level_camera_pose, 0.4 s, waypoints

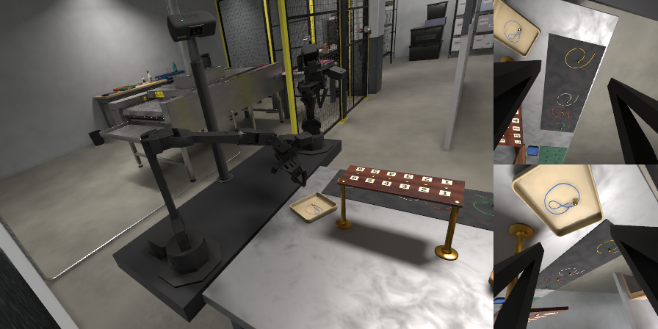R 102 474 800, 41 90 16, -29 -4 96, 66. L 216 286 978, 6 100 1, 63 -5 77, 66. Camera 616, -8 43 90, 98 18 0
R525619450541590516471496596066 L554572495506600501563495577066

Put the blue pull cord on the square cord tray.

done
